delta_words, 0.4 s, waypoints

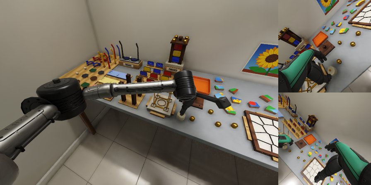R 410 43 188, 0 100 1, 16 -1 99, 96, tips 15 -12 123, 21 106 124, 4 106 125, -13 107 122, -28 104 102. L 192 388 311, 0 100 0, -59 1 -81, 50, tips 15 -14 124, 24 -79 126, 6 -80 125, -10 -40 66, -21 -39 60. Base. Head 9 33. Camera 461, -2 68 73, 100 3 0

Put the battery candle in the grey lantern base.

R right 0 L left 1 down 13 away 1 tipaway 0 open 1t500500500i500500500m500500500r500500500l500500500 B500500500
